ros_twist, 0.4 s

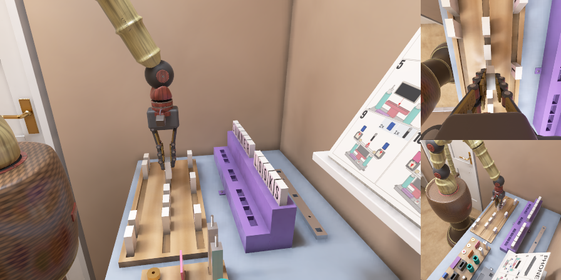R 488 46 924, 0 0 -100, 98 -18 0, 17. Base. Camera 395 -714 1303, 28 88 -38, 95 -31 -2

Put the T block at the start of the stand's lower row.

twist: {linear: {x: 0.159, y: 0.096, z: 0.082}, angular: {x: 0.00, y: 0.00, z: 0.00}}
gripper: {position: 0.012}
cmd_vel: {linear: {x: 0.000, y: 0.000}, angular: {z: 0.000}}
